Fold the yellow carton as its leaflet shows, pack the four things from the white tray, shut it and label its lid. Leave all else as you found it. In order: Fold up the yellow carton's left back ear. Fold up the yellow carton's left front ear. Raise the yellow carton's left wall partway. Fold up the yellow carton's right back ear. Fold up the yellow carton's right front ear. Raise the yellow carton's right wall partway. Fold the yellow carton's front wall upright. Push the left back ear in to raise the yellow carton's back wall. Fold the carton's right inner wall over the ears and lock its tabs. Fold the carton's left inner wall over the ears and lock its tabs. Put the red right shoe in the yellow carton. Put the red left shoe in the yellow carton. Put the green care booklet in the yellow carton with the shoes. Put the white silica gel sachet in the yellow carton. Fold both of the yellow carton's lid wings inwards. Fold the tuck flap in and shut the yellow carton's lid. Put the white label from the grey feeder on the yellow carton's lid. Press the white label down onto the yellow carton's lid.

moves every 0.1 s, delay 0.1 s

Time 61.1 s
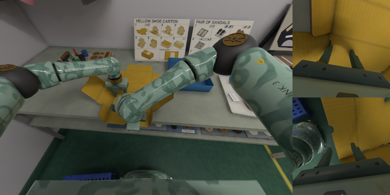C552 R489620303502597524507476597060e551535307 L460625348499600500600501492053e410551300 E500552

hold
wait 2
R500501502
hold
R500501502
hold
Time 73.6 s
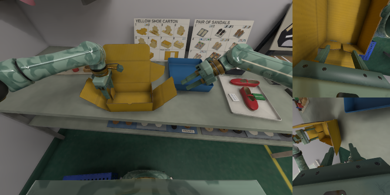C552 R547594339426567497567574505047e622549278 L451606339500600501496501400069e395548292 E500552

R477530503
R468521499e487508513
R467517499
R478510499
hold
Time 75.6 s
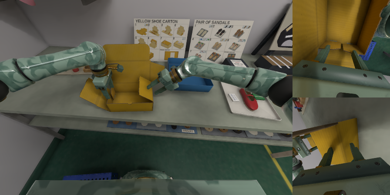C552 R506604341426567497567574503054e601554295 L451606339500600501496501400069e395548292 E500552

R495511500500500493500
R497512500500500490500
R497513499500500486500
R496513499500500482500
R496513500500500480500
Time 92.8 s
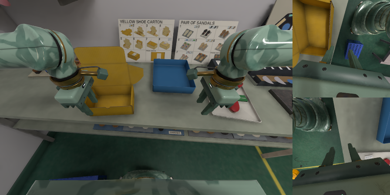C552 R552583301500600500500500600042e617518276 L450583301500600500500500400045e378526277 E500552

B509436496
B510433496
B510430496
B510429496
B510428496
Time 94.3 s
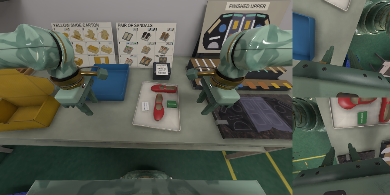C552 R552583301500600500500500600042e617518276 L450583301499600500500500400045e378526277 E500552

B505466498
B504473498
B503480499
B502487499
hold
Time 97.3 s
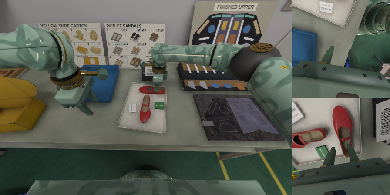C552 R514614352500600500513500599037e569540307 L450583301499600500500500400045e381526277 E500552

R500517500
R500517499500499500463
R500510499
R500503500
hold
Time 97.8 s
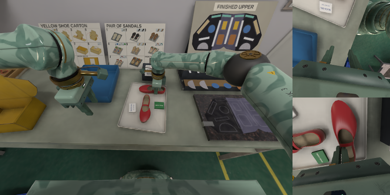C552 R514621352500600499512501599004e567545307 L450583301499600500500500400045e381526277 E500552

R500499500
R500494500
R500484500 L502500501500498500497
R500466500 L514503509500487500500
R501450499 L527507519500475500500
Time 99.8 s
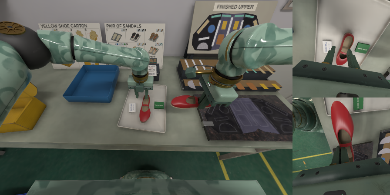C552 R551582302500600501499499600003e619518277 L494609333500600500600500491037e431530306 E500552

hold
R500500499 L500510499501499500500
L500520500
L500523500
L500520500
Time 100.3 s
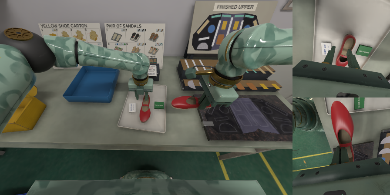C552 R551583302500600500499500600003e619518277 L494614334499600500600501492037e432533306 E500552

L500518500
L500516500500500499463
L499510500
L499503499500499500500
hold
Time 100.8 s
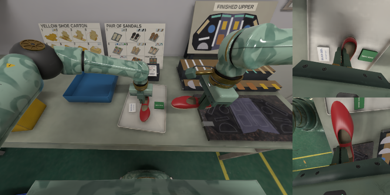C552 R551583302500600500499500600003e619518277 L494622334500600500600500492004e432538306 E500552

L499500499
L499495499
L499486499
L500472499
L500462499500501500500
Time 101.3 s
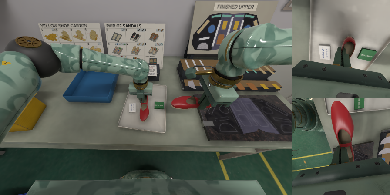C552 R551583302500600500499500600003e619518277 L494618334500600500600500493003e432537306 E500552

L500458499500503500500
L497459497499506500500
L491462493499515500500
L483467487500523500500
L476475482501527500500
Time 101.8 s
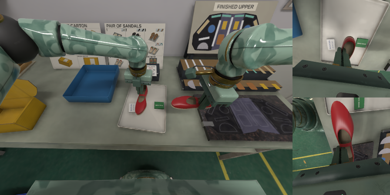C552 R551583302500600500499500600003e619518277 L492598332500600500597500478003e428525304 E500552

L471483478500529500500
L468489476499529500500
L467491476500529500500
L467491475500528500500
R500499499 L467491475500528500500
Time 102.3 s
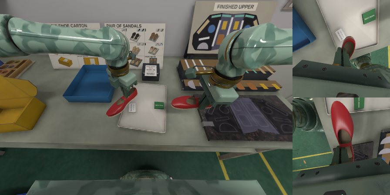C552 R551583302500600500499500600003e619518277 L476590321500600501574500433003e409523298 E500552

L467492475500529500500
L466492475500529501500
L466492475500529501500
L467492475500529500500
L467493475499529500500
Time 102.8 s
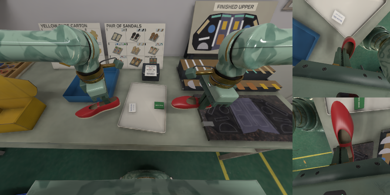C552 R551583302500600500499500600003e619518277 L459586308500600501531501405003e391524287 E500552

L469493477499527501500
L480495485500517501500
hold
hold
hold
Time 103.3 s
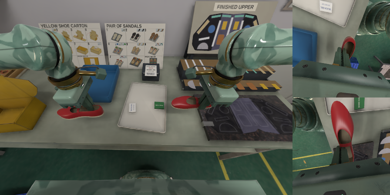C552 R551583302500600500499500600003e619518277 L449583301500600500501500400003e380527277 E500552

hold
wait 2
L499500499
hold
hold
L500499500
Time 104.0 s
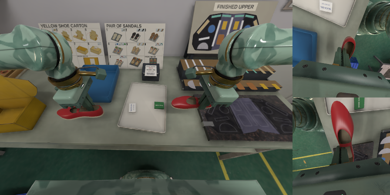C552 R551583302500600500499500600003e619518277 L449584300500600500501500400003e380527276 E500552

hold
B500501500
B500505501
B499511502
B499517503
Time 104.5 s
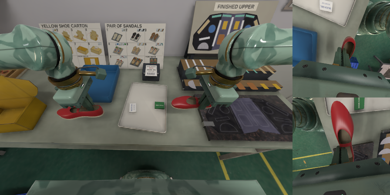C552 R551583302500600500499500600003e619518277 L449583301500600500501500400003e380527276 E500552

R498499499500500500500 B499523503
B499528504
B498534505
B498539506
B497543506
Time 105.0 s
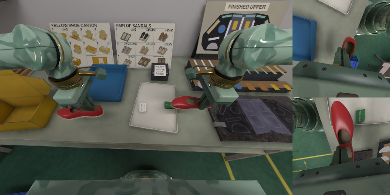C552 R551583302500600500499500600003e621518277 L449583301500600500501500400003e382527277 E500552

B497547507
B497551508
B497555508
B497558509
B497560509
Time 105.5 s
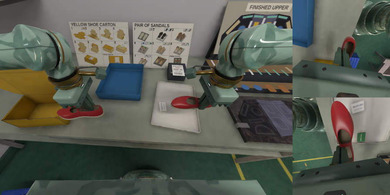C552 R551583302500600500499500600003e622518277 L449583301500600500501500400003e383527277 E500552

B496562509
B496563509
B496564510
B496564510
R500499500 B496564510
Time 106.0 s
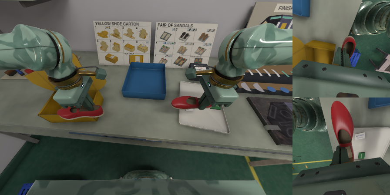C552 R551583302500600500499500600003e623518277 L449583301500600500501500400003e383527277 E500552

B497563509
B497562509
B496559509
B496556509
B497554508
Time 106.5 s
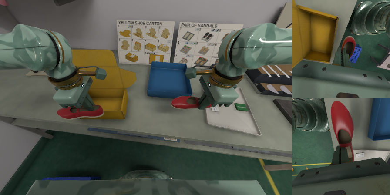C552 R552583302500600500499500600003e623518277 L449584301500600500501500400003e383527277 E500552

B498550508
B498546507
B497542506
B497537505
B498532505
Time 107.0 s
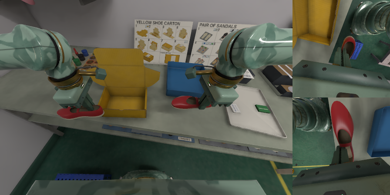C552 R551583302500600500499500600003e621518277 L449584301500600500501500400003e382527277 E500552

B499527504
B499521503
B499515503
B500509502
hold
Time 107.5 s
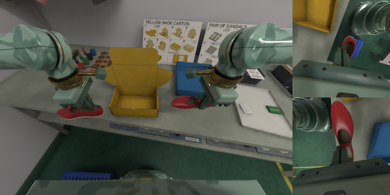C552 R552582302500600500499500600003e620518277 L449583301500600500501500400003e381527277 E500552

hold
hold
hold
hold
hold
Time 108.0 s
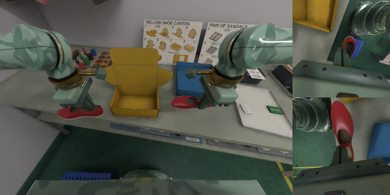C552 R551583302500600500499500600003e619518277 L449583301500600500501500400003e380527276 E500552

hold
R481502509501500500500
R461504520502501500500
R451505525502501500500
R451505526503501501500
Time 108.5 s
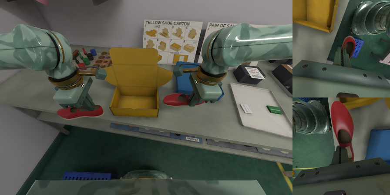C552 R541584307501600501500499600003e612517284 L449583301500600500501500400003e380527276 E500552

R452505524
R452505524503501501500
R451504525503501500500
R451505526503501500500
R452506526
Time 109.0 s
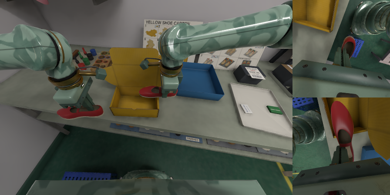C552 R516587320501600505501495600003e588517299 L449583301500600500501500400003e380527276 E500552

R454509525503500501500
R459518526504501501500
R467529526
R481541519
R493549511
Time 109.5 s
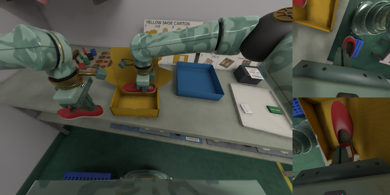C552 R496597333501600508503492600003e564525306 L449583301500600500501500400003e380527276 E500552

R500551504
R501547500
R501532499
R500517499
R500508500501500500500
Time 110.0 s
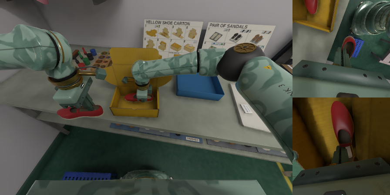C552 R495618335500600508503492600003e560541307 L449583301500600500501500400003e380527276 E500552

R500507499501500500513
R501505499
hold
hold
R500496500
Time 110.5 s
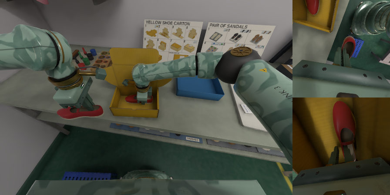C552 R495621334500600509503491600016e560543307 L449583301500600500501500400003e380527276 E500552

R500478499e501482500
R501458497
R503448493
R507449487
R515454483
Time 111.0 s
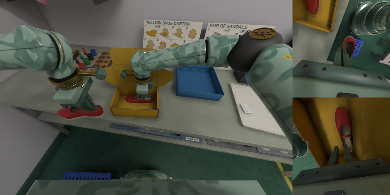C552 R496605333500600509503491600016e562533307 L449584301500600500501500400003e380527277 E500552

R525462478499500500504 L503499501
R536473475498500500500 L520502511501500500500
R543483475498499500506 L538504522503501500500
R547489475497499500500 L548506527503501500500
R548491475496499500506 L549506528504501500500
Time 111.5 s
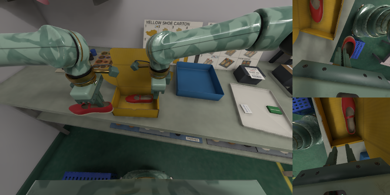C552 R512590321499600508502492600026e579519303 L459585307500600502500502400003e386527284 E500552

R547491473496499499500 L548506528504501500500
R547491473497499499506 L548506528504501499500
R547491474497499499500 L548507528504501499500
R547491475497499500506 L547509528504502499500
R547491474497499500500 L543518526504502500500
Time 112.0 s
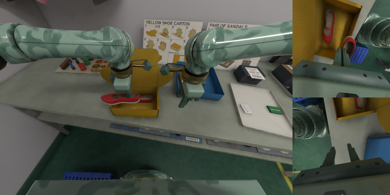C552 R537585309500600503500497600044e604517291 L484589321500600508499508400003e410528300 E500552

R544492475497499500500 L536526523504501500500
R528495484 L522520514
R510498493 L508507505502500499500
hold
R499500499499500499500
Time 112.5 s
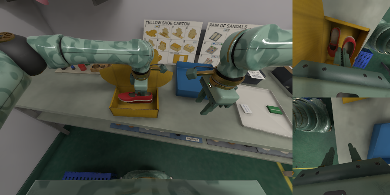C552 R551583301499600501499499600044e620519277 L496597329500599512497512401003e425534305 E500552

hold
hold
hold
L500521497
L501543495
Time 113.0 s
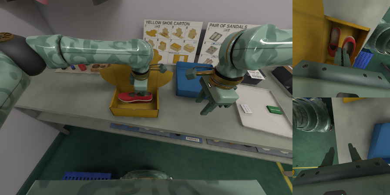C552 R551583301500600500499500600044e619519277 L496597329500599513497513401003e425535305 E500552

L501553496500501500500
L500547499
L500532499
L500516498
L500508499
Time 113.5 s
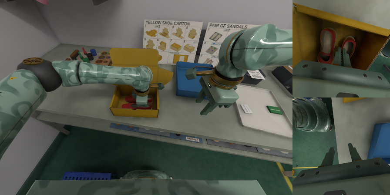C552 R551583301500600500499500600044e619519277 L496620328500599512496512401003e426549305 E500552

L500507500500500500513
hold
L500501499
hold
L499496499
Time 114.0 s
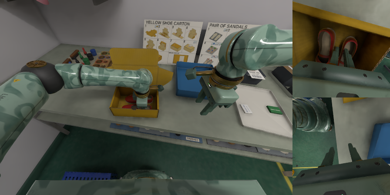C552 R551583301500600500499500600044e619519277 L496622328501599512496512401016e427551305 E500552

L499478499
L498458498
L496447496
L492447492
L483454487
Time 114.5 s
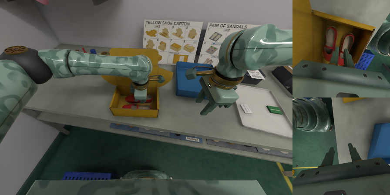C552 R551583301500600500499500600044e619519277 L495605327501599513496513401016e424542305 E500552

L472462482499499500508
L462473477497499500500
L456482474496499501510
L453488473495499501500
L453490473495498501506
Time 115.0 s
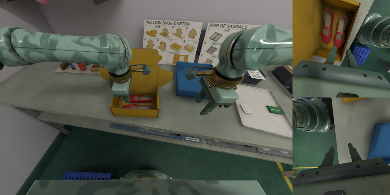C552 R551583301500600500499500600044e619519277 L478590316501600510497510401031e408529299 E500552

L453490473495498500500
L453489472495499500507
L453490472495499501500
L456491474496499501500
L472494483497499501500
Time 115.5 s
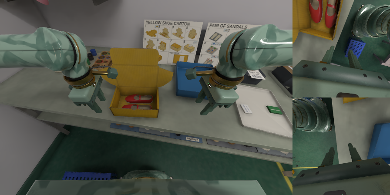C552 R551583301500600500499500600044e619519277 L454585303500600502500502400044e386526283 E500552

hold
hold
L500500500
hold
B500497500
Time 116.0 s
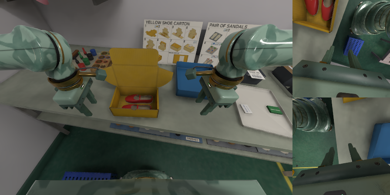C552 R551583301500600500499500600044e619519277 L449584300500600500501500400044e380526276 E500552

B500492499
B500485497
L502499500 B500478496
B500472495
B499467494
